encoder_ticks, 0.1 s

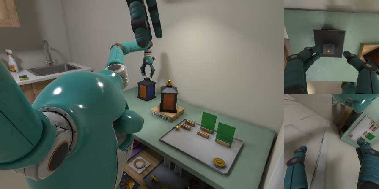R joints -6 146 82 87 -38 115 152, 237 -178 550, 25 0 -97, 0 100 0, 126, tips 0 -75 146, 12 74 147, -12 74 147. L joints 102 131 -105 60 -75 93 -86, 109 788 208, 0 0 -100, 82 -57 0, 61, tips 0 40 146, 12 -38 147, -12 -38 147. Torso joints 477. Base. Camera 275 -481 561, -15 91 -38, 99 16 0
1981,3713,2984,3043,1621,3361,3776,126,0,-75,146,12,74,147,-12,74,147,3212,3533,856,2730,1200,3102,1065,61,0,40,146,12,-38,147,-12,-38,147,477,0,0,2048

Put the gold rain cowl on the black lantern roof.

1980,3714,2984,3043,1621,3361,3775,126,0,-75,146,12,74,147,-12,74,147,3191,3506,928,2778,1193,3133,1123,70,0,45,145,12,-43,146,-12,-43,147,477,0,0,2048
